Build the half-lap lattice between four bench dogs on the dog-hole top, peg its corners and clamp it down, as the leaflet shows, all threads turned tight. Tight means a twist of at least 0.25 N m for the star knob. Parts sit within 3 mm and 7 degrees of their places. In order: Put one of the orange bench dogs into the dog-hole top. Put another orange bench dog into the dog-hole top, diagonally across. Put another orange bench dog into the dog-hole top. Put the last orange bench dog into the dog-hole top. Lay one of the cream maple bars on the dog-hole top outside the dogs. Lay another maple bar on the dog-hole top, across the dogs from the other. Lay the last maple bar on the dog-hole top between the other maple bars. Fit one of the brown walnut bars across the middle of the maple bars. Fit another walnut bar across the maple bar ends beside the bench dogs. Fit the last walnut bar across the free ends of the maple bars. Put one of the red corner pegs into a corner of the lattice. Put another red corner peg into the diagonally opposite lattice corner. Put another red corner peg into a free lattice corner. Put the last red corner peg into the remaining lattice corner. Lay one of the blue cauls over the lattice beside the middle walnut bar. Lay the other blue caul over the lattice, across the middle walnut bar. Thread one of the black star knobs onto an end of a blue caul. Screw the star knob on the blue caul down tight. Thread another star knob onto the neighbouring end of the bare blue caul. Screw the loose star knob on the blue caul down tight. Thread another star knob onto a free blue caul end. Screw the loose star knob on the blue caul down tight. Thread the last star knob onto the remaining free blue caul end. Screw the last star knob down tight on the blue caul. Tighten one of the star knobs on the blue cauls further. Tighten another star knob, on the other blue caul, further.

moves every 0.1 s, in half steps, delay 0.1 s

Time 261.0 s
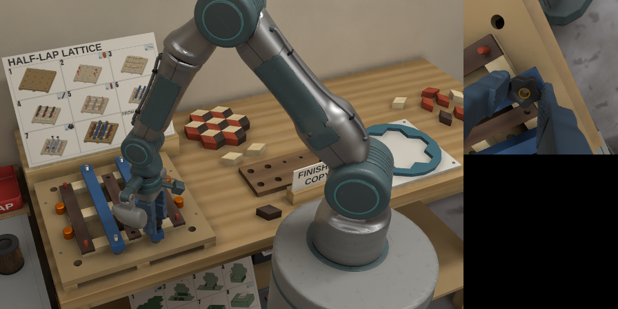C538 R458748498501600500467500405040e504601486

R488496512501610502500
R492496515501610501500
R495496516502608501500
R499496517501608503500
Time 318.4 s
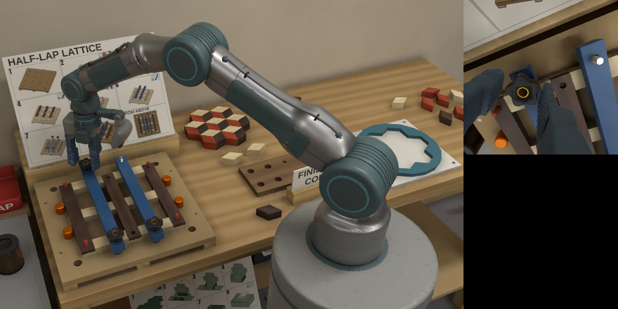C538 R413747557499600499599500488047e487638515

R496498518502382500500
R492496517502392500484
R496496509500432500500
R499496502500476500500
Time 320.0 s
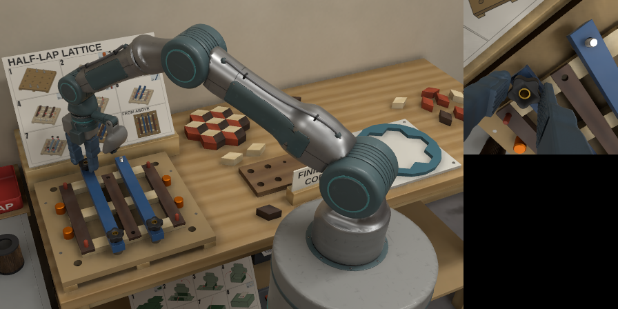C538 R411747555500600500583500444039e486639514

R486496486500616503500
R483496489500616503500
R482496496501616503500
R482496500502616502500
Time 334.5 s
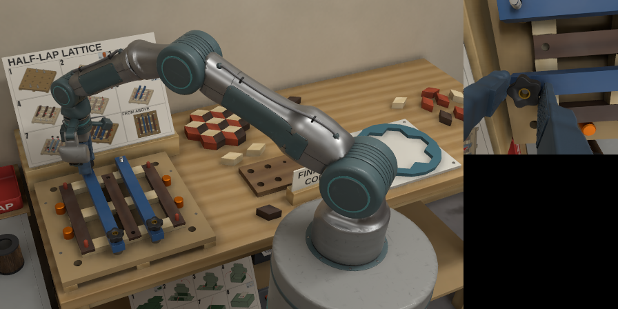C538 R407748553500600500498500400039e484642513

R488494503500586502500
R491494505501574502500
R494494505501568502500
R494494506501566502500
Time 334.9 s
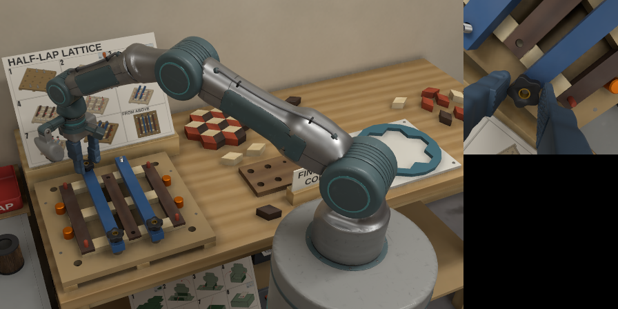C538 R404748553500600499440499420039e483645513

R495496507501566502500
R496496507500564500500
R497496508500566500500
R500496509502564501500
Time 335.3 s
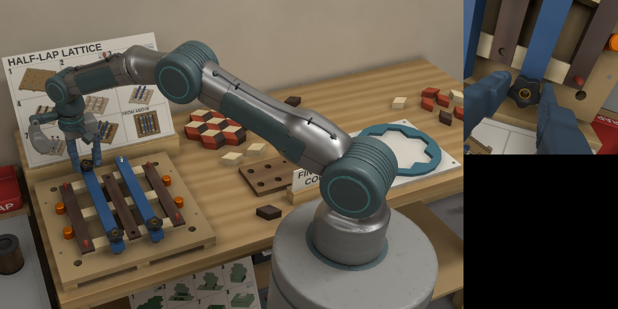C538 R403748555500600499410499457038e482648514

R500496506502548501500
R504496499500500500500
hold
hold
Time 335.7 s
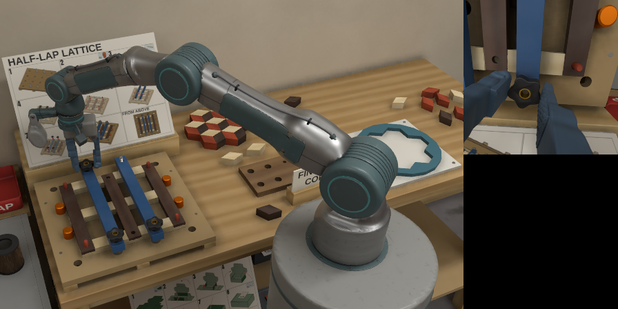C538 R403748556499600499403499475038e482649515

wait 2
R503496497500500500500
R502496501500518500500
R503496503500536500500
R503496505500542500500
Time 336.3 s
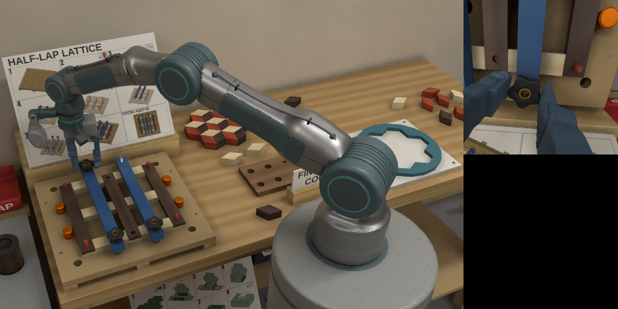C538 R402748556500600499402499479038e482649515

R503494505500536500500
R504494502500524500500
hold
hold
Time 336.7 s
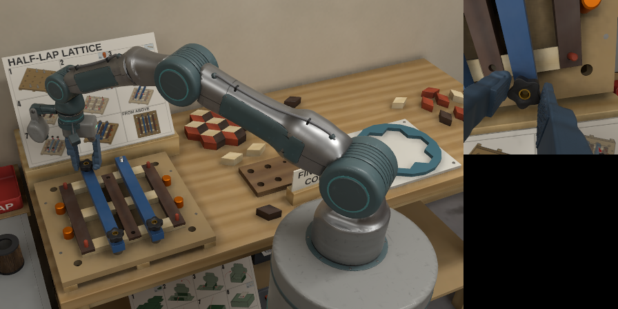C538 R402748557499600499400499501038e482650515

hold
hold
R504496500
R504496500502504500510
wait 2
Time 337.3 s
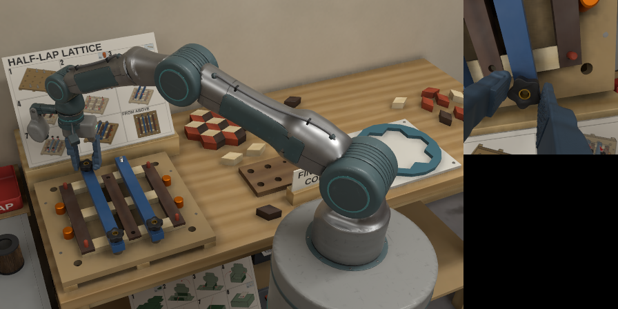C538 R402748557500600500400500502038e482650515

R504496500500502500500
hold
R502496498
R500496498
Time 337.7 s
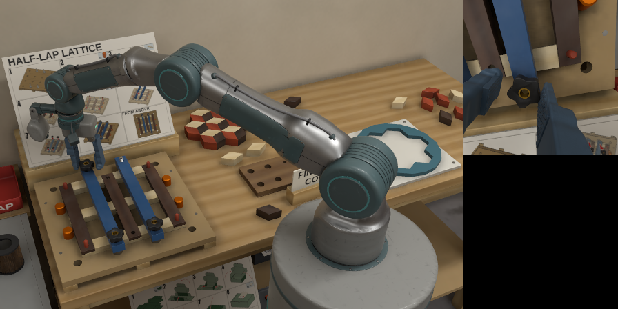C538 R402748558500600500400500503049e482650515

hold
hold
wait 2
R504484498
R506470498
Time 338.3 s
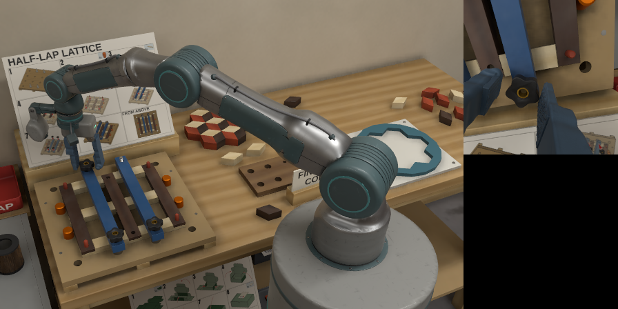C538 R402748557500600500400500503049e481651515

R518452501
R536444505500498500500
R576452512500494500500
R612466515500490500500
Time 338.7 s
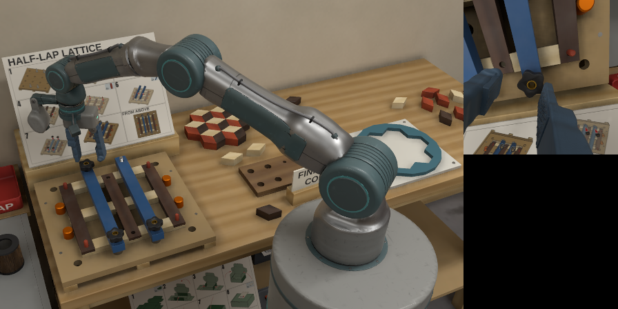C538 R405740558499600500400499503048e484643515

R632480518500488500500
R636488519500490498500
R635496520500490498500
R635498521500488498500
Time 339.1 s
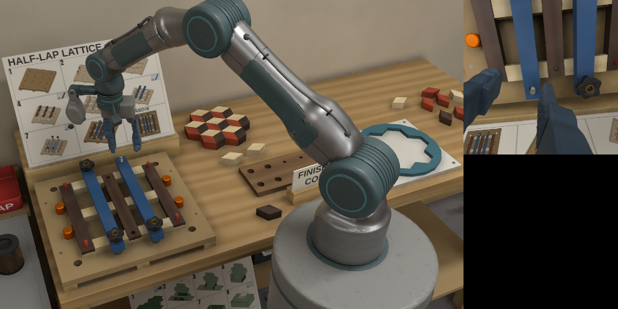C538 R427736562499600500400499496049e499621516

R637498520500488498500
R637496519498490498500
R637496520498490498500
R636498522500490498500
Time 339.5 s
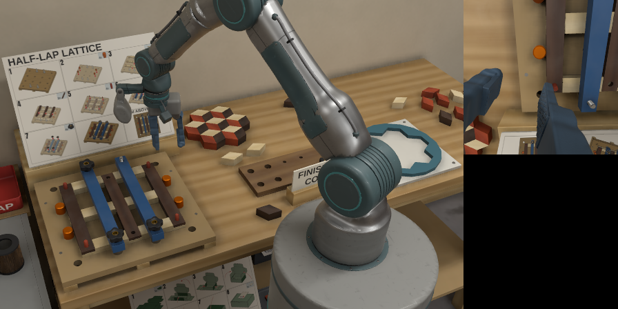C538 R460735567499600500401499487049e513608519

R636498521500490498500
R636496522500488498500
R636496522500488498500
R637498522500490498500
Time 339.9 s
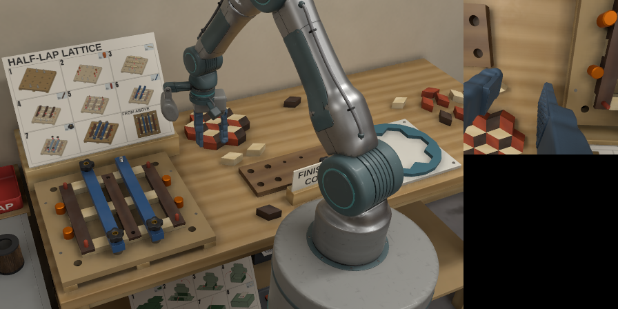C538 R489735571499600500402499479048e528600521

R637498521500490498500
R637498521501490498500
R637498522501490496500
R635498522501488496500
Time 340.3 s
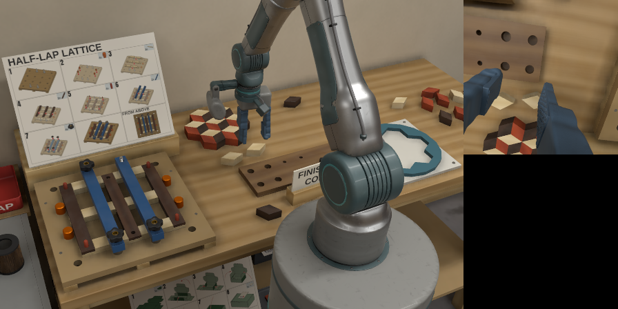C538 R518735576499600500404499471049e543596523

R634502522501488498500
R634508522501490498500
R633522522501490498500
R626538520501490498500
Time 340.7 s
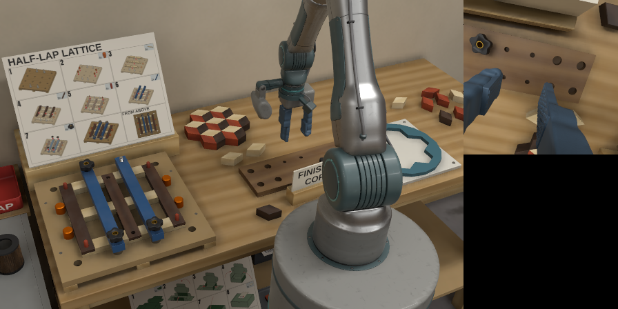C538 R546736581499600500407499463049e558594526

R598556515500492496500
R568566510502494496500
R534558507
R514540502501500498500
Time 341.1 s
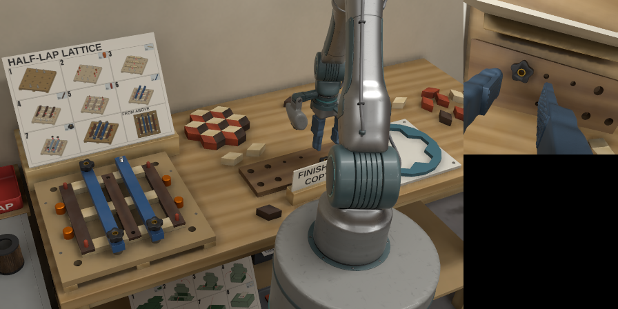C538 R566745584499600500409499458049e568601535

R503518499
hold
hold
hold
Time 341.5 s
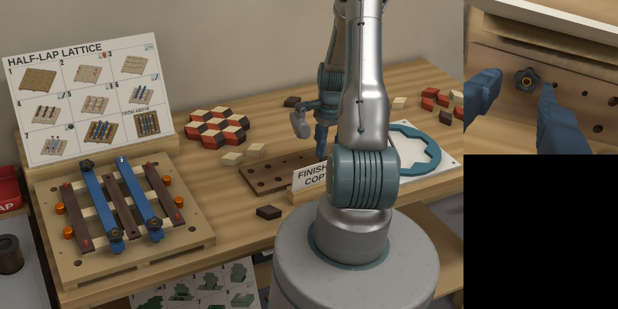C538 R570753585500600500409500457049e569605539

R498498499
R496498498
R495498497
R495498497
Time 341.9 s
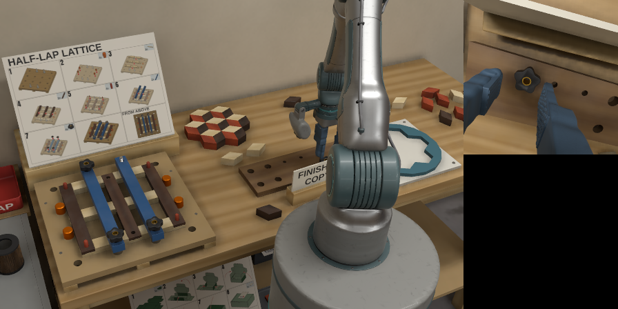C538 R569753585500600500409500457049e569605539

hold
hold
R500512496
R500528496500498500500
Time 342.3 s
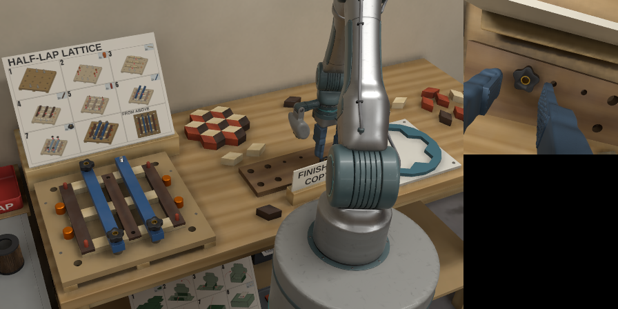C538 R569753585500600500409500457049e569605539

R499536497
R501532498
R504524497
R504514500
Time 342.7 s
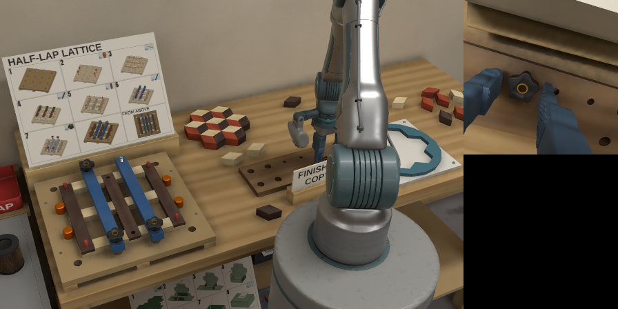C538 R569761585500600500410500457048e569610544

R504506500
R501500498
hold
R499496497500500500460
R499496497500500500460
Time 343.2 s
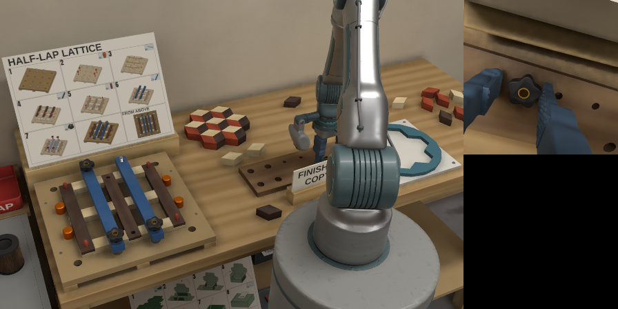C538 R570763585500600500410500457049e570611546

R499498497500500500460
R499498497
R498498499500500500462
hold
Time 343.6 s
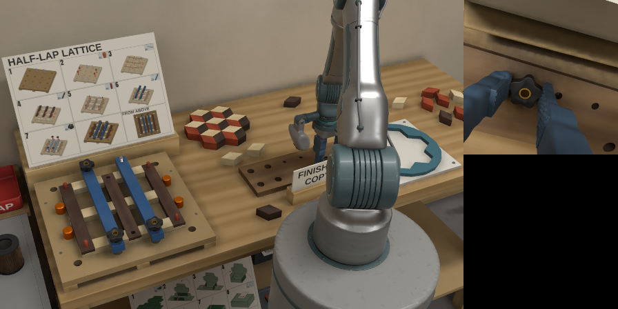C538 R570763585500600500410500457038e570611546

hold
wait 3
R500498496
hold
hold
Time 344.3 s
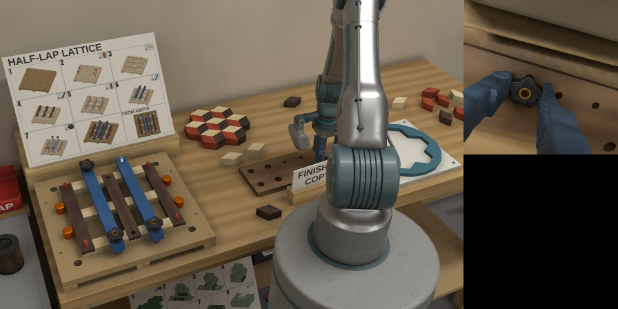C538 R570763585500600500410500457038e570611546

hold
R501484498
R499468497
R495444497501496498500
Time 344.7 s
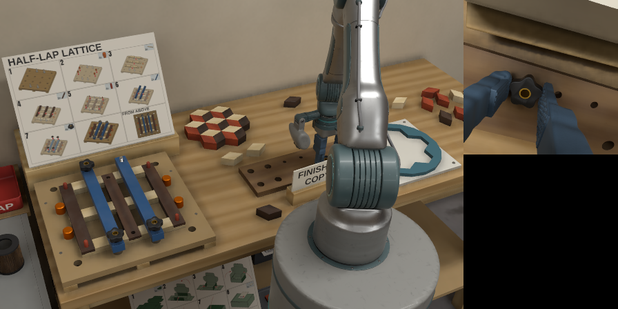C538 R570761585500600500410500457038e570611545

R485424495501490498500
R454408493500472500500
R424408490500450500500
R400426488498434499500
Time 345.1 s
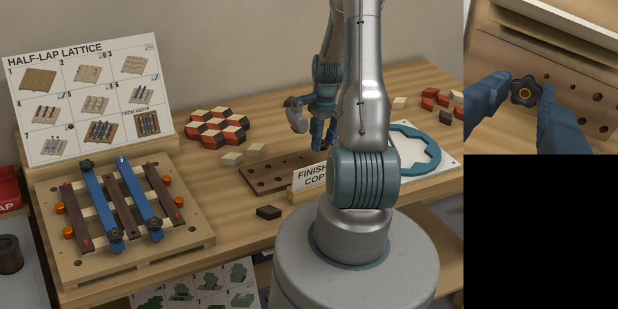C538 R564744584500600501417501444038e567601535

R386452487497426500500
R380474486499422501500
R378488486500420503500
R378496484499420503500
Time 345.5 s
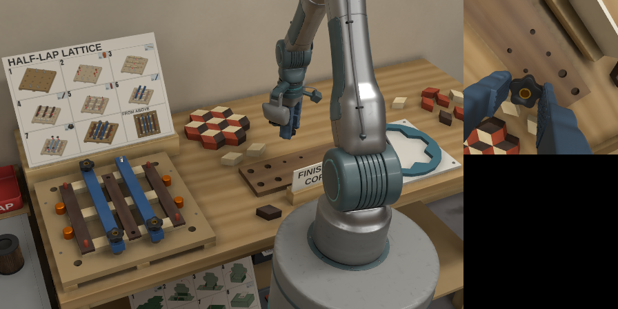C538 R539735582501600500460500409038e555595526

R380498485499420503500
R379498487500420502500
R379500485500420502500
R379500485500420502500
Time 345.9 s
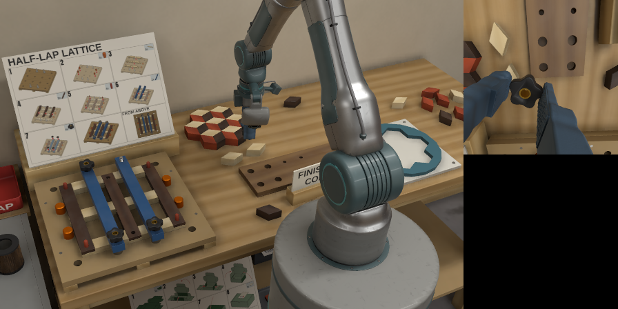C538 R514735579500600500518500402038e542597524

R380500485499420502500
R380500485499420502500
R381500487499420502500
R383500487502420501500
